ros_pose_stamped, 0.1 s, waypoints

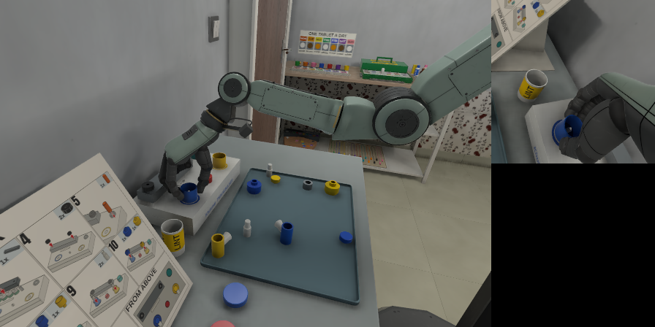R 783 2 884, 1 0 -100, 87 49 1, 30, tips 19 30 148, 32 79 150, 8 79 149, -14 51 69. Base. Camera 581 572 1291, 10 -87 -49, -99 -13 4
pose: {position: {x: 0.7827, y: 0.0019, z: 0.8843}, orientation: {x: 0.505, y: 0.863, z: 0.001, w: 0.003}}
gripper: {position: 0.0300}
thumb: {thumb_x: 0.0191, thumb_y: 0.0299, thumb_z: 0.1484}
index: {index_x: 0.0316, index_y: 0.0788, index_z: 0.1495}
middle: {middle_x: 0.0076, middle_y: 0.0792, middle_z: 0.1490}
ring: {ring_x: -0.0136, ring_y: 0.0514, ring_z: 0.0689}
base: {forward: 0.0000, left: 0.0000, turn_left: 0.000}

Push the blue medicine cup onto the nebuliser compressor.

pose: {position: {x: 0.7819, y: 0.0030, z: 0.8732}, orientation: {x: 0.509, y: 0.861, z: 0.001, w: -0.001}}
gripper: {position: 0.0150}
thumb: {thumb_x: 0.0250, thumb_y: 0.0733, thumb_z: 0.1315}
index: {index_x: 0.0276, index_y: 0.0548, index_z: 0.1415}
middle: {middle_x: 0.0066, middle_y: 0.0592, middle_z: 0.1410}
ring: {ring_x: -0.0135, ring_y: 0.0505, ring_z: 0.0685}
base: {forward: -0.0002, left: 0.0000, turn_left: 0.001}
